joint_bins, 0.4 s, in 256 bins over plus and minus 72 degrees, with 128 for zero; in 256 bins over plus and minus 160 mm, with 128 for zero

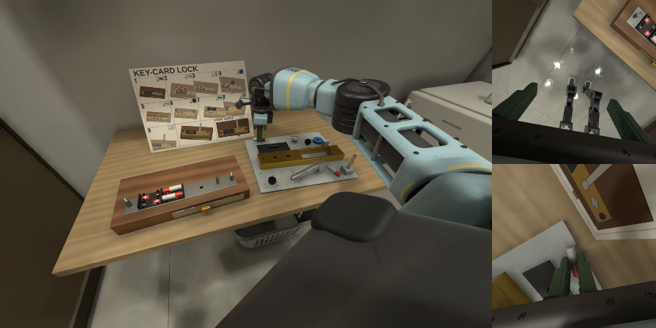R joints 122 48 -101 52 -83 82 -41, 626 -491 25, 0 0 -100, 71 -71 0, 13. L joints 153 39 -88 113 -58 100 -103, 404 154 283, 0 0 -100, 0 -100 0, 110. Torso joints 343. Base. Head -40 43. Camera 198 -54 449, 55 -47 -69, -65 -76 0

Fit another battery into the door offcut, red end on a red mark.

136 130 127 140 128 133 136 0 128 128 128 128 128 128 128 255 129 128 128 128 128 128
